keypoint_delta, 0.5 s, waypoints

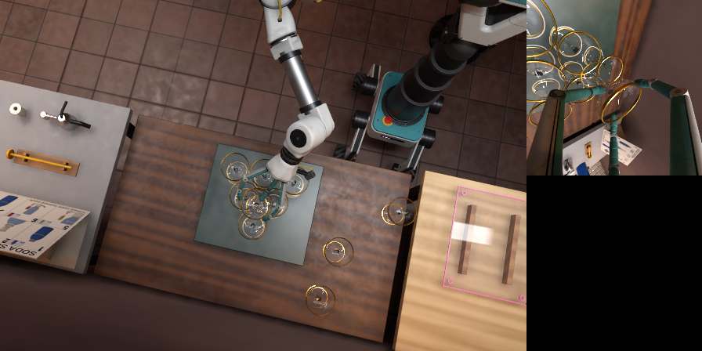R -27 1274 131, -43 74 -52, -47 -67 -57, 73, tips 0 -28 199, 44 24 200, -44 24 200. Base. Camera 1517, -1 99 17, 100 1 0

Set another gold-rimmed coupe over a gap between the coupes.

R499507500493489489507509507t500501500i491498500m509497499 B500500500
